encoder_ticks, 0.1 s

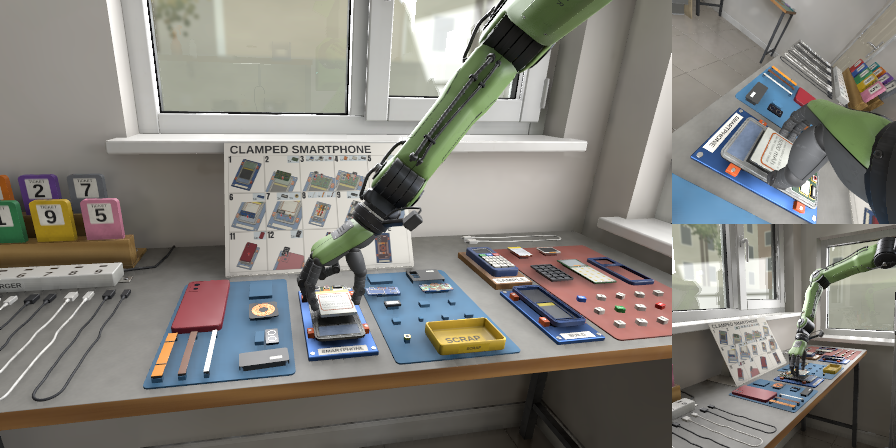R joints -53 73 95 -4 72, 282 -484 42, 0 0 -100, 100 1 0, 56, tips 15 10 124, 24 81 126, 7 80 126, -10 43 56. Torso joints 770. Base. Camera 383 94 375, -16 -93 -32, -99 17 2
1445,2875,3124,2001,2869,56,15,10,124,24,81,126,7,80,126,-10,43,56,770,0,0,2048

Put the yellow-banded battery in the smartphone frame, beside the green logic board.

1445,2878,3126,2000,2871,40,15,22,124,23,75,125,6,74,124,-10,43,56,756,0,0,2048
